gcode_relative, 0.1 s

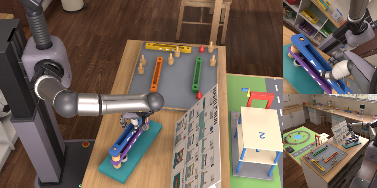R 401 -301 958, -2 -4 -100, -88 47 0, 25, tips 14 20 106, 17 57 106, 2 57 106, -9 34 56. Base. Camera 470 -1106 1961, -2 70 -71, 100 -1 -3

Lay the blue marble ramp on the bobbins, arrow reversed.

G91 G1 X0.0 Y-0.4 Z-2.5 A0.0 B0.0 C0.0 S10.0
